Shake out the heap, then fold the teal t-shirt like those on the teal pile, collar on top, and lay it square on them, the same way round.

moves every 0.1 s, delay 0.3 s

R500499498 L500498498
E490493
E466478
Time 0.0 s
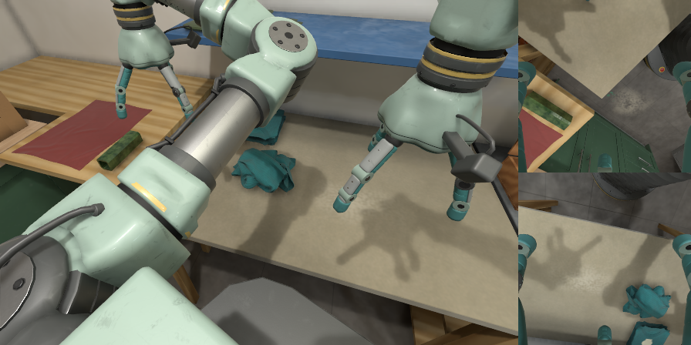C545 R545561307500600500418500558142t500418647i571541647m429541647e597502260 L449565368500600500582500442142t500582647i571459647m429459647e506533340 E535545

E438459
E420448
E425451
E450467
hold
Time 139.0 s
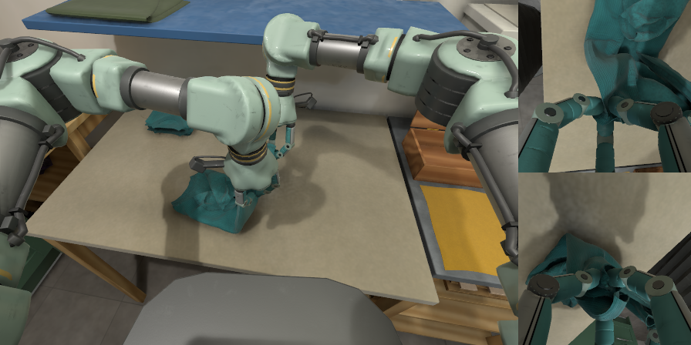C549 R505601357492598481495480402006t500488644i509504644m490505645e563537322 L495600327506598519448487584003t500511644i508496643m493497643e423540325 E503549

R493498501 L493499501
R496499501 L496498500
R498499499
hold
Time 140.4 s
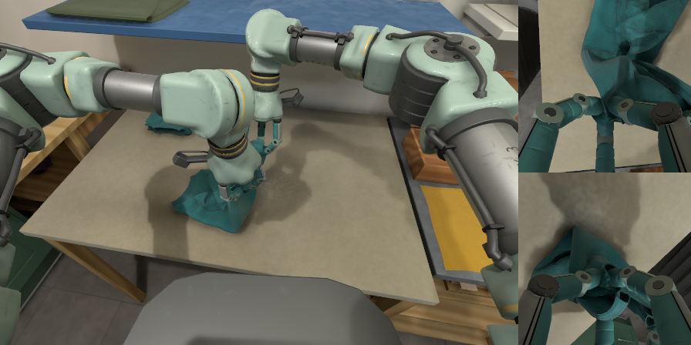C549 R501600358494598480495480402006t500488644i509504644m490505645e557537322 L491600329506598519448487584003t500511644i508496643m493497643e418541324 E503549

R504498498 L504499498 B501501502
R507498497500501500500 L507498497 B502503504
R510499496 L509498496500501500500 B503504506
R514499495499502500500 L512499495500502500500 B503505508
R518499493500502500500 L515499494 B504507510
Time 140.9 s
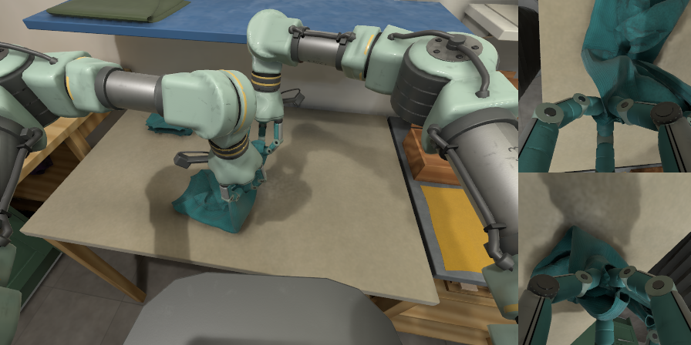C549 R502600358494598480494480402006t500488644i509504644m490505645e558537322 L492600329506598519448487584003t500511644i508496643m493497643e419541324 E503549

R521498491500503500500 L519499493501503500500 B505508512
R524498490500503500500e525495496 L520498492501503499500 B506509514
R526499489500503500500 L522499491500504499500 B507510516
R530499488500504500500 L525498490500504500500e526504505 B508512517
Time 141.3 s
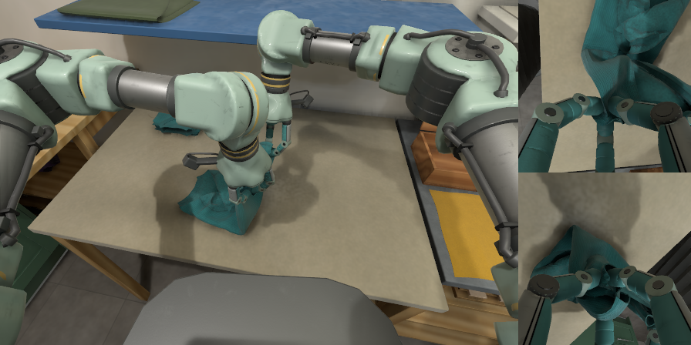C549 R507600356493598480492480402006t500488644i509504644m490505645e565537322 L497600327507598519450487585003t500511644i508496643m493497643e424540325 E503549

R530499487500504500500 L527499488500504500500 B508512518
R533499486499505500500 L528499487500504500500 B508513519
R535498484499504500500 L530498486500504500500 B509513521
R536498482500505500500 L531498485500505500500 B510514521
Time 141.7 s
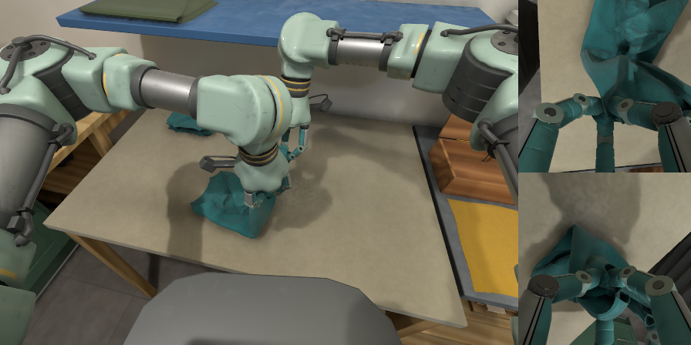C549 R517600352492598481487480403006t500488644i509504644m490505645e576534319 L506599324508598519454487588003t500511644i508496643m493497643e433540327 E503549

R536498482500504499500 L531499485500505500500 B510515522
R537499482500505499500 L532500484500505499500 B510515522
R536498481500505500500 L531499483500505499500e533506500 B510515523
R536499479500505500500 L531498482500505499500 B510515523
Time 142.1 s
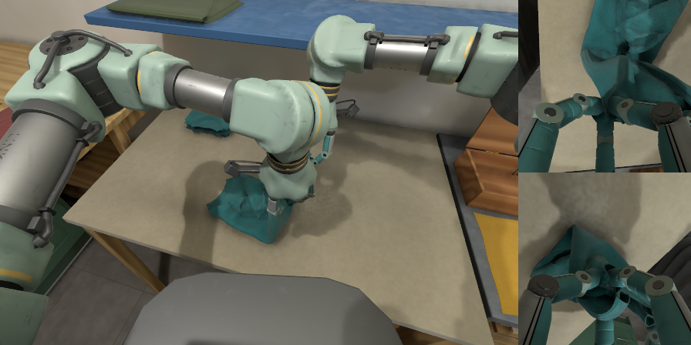C549 R530600347491598481482480404006t500488644i509504644m490505645e590533314 L516599319509598518459487590003t500511644i508496643m493497643e444538328 E503549

R536499479500505500500 L531498482500505500500 B509515523
R535499479500505500500 L530499482500505500500 B509515522
R533498479500505500500 L529499482500505500500 B509514521
R532498479499504500500 L527498482500505499500 B509514521
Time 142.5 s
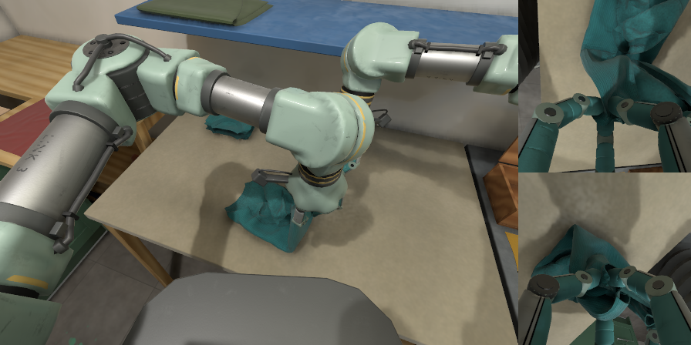C549 R543600340490598482476480405006t500488644i509504644m490505645e604534307 L528600313510598517465487593003t500511644i508496643m493497643e457539327 E503549

R530499481499504499500e525499478 L525498483500505499500 B509513520
R528499481499504499500e524500478 L524499483500504499500 B508513519
R525498482500504499500e521499479 L522499484500504500500 B508511517
R523498482500504500500 L520499484500503500500 B507510516
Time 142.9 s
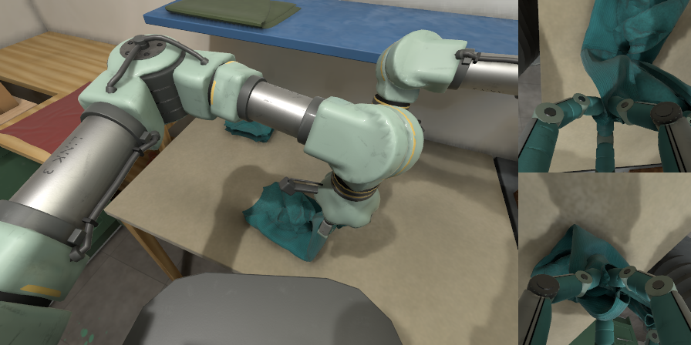C549 R556600332489598482470479407006t500488644i509504644m490505645e616534297 L539600307512598516471487595003t500511644i508496643m493497643e469539325 E503549

R521498484500503500500 L518498485500503500500 B506509514
R518499486500503500500 L516498487500503500500 B505509512
R514498488 L512498489 B505507510
R511498490500502500500 L509499491501502499500 B504506508
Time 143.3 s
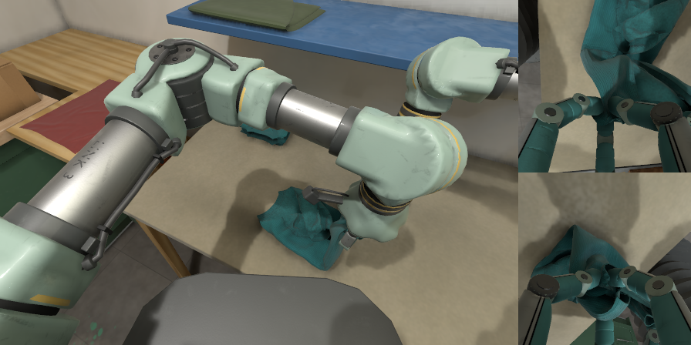C549 R565600327488598483466479408006t500488644i509504644m490505645e623534289 L547600302512598516475488596003t500511644i508496643m493497643e477539323 E503549

R509499492 L507499494 B503504507
R506499494 L505499495500501500500e507508498 B502503504
R503498496 L502498496e504506499 B501501502
R501498498
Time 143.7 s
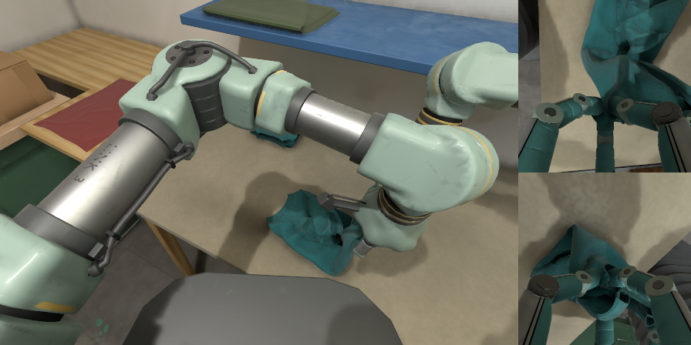C549 R569600323487598483464479409006t500488644i509504644m490505645e627535285 L551600299513598516477487596003t500511644i508496643m493497643e481539321 E503549

hold
L499499499
hold
hold
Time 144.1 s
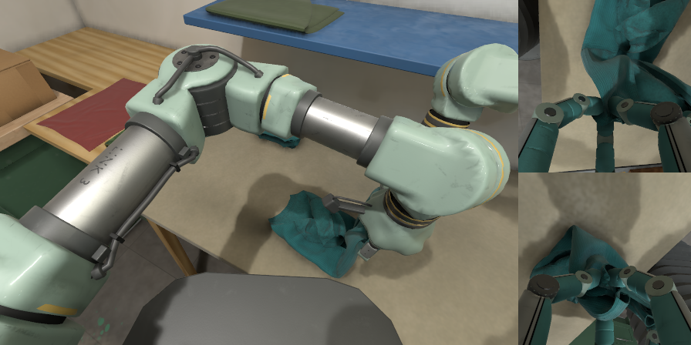C549 R570600323487598483464479409006t500488644i509504644m490505645e627535284 L551600298512598516478487597003t500511644i508496643m493497643e482540321 E503549

hold
hold
R498498499 L498499499
R497498500 L497499500
R495498502501500499500 L495499502500500499500
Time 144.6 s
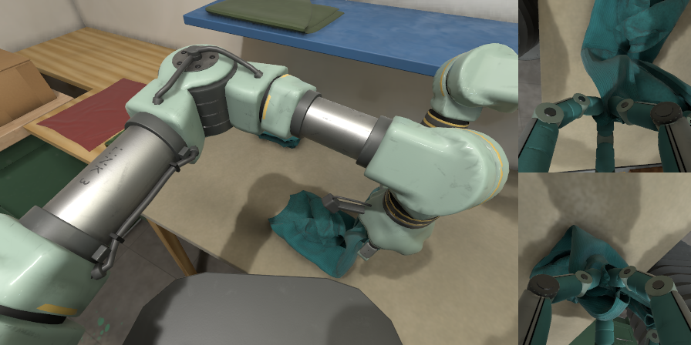C549 R570600323487598483464479409006t500488644i509504644m490505645e627535284 L551600299512598516478487597003t500511644i508496643m493497643e482540321 E503549

R493499504501499498500 L493499504501499498500
R491499506501499497500 L490499506501499497500
R488500508501499496500 L488499507501499497500
R486500509502499496500 L486500509501499497500
R485501510502499495500 L485501510501499496500
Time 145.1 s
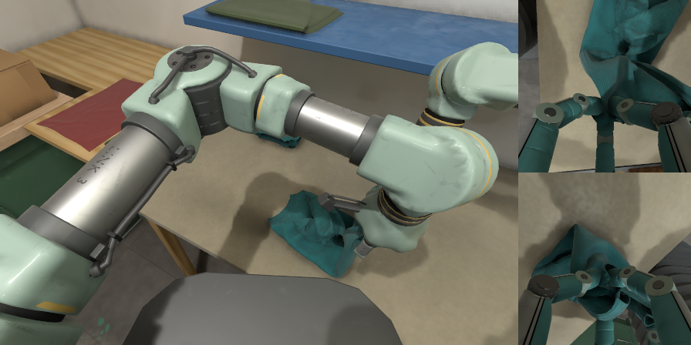C549 R567600325490598483464481409006t500488644i509504644m490505645e625534287 L549600301514598517476487596003t500511644i508496643m493497643e479540322 E503549

R484501511502499495500 L483502511501498496500
R483502513502499494500 L483503512501498495500
R482503513503498494500 L482503513501498495500
R482503512503498494500 L482504512501498495500
